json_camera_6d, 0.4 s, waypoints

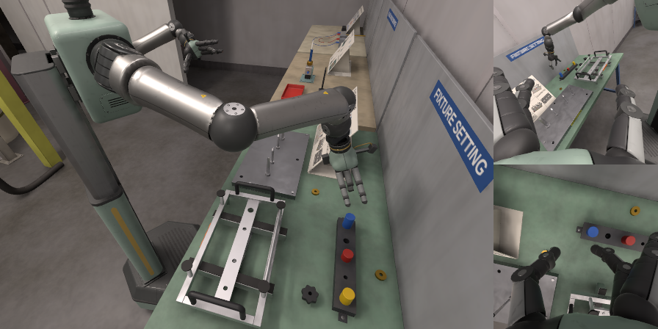R 330 53 792, 37 71 60, -3 66 -75, 48, tips 0 -34 145, 23 103 129, 0 32 147, -23 98 133. L -205 -456 1051, 39 70 -60, -85 52 6, 126, tips 0 76 145, 23 -103 129, 0 -74 147, -23 -103 129. Base. Camera 772, -2 -75 -66
{"right": {"position": [0.330, 0.053, 0.792], "rotation": [0.927, -0.266, -0.266, -0.029, 0.656, -0.754], "gripper": 0.048, "thumb": [0.000, -0.034, 0.145], "index": [0.023, 0.103, 0.129], "middle": [0.000, 0.032, 0.147], "ring": [-0.023, 0.098, 0.133]}, "left": {"position": [-0.205, -0.456, 1.051], "rotation": [-0.361, -0.486, -0.796, -0.849, 0.525, 0.065], "gripper": 0.126, "thumb": [0.000, 0.076, 0.145], "index": [0.023, -0.103, 0.129], "middle": [0.000, -0.074, 0.147], "ring": [-0.023, -0.103, 0.129]}, "base": [0.000, 0.000, 0.000]}

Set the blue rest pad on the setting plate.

{"right": {"position": [0.339, 0.120, 0.784], "rotation": [0.944, -0.210, -0.255, -0.059, 0.651, -0.757], "gripper": 0.048, "thumb": [0.000, -0.034, 0.145], "index": [0.023, 0.103, 0.129], "middle": [0.000, 0.032, 0.147], "ring": [-0.023, 0.104, 0.127]}, "left": {"position": [-0.205, -0.456, 1.051], "rotation": [-0.362, -0.486, -0.796, -0.849, 0.525, 0.065], "gripper": 0.126, "thumb": [0.000, 0.076, 0.145], "index": [0.023, -0.102, 0.129], "middle": [0.000, -0.074, 0.147], "ring": [-0.023, -0.102, 0.129]}, "base": [0.000, 0.000, 0.000]}
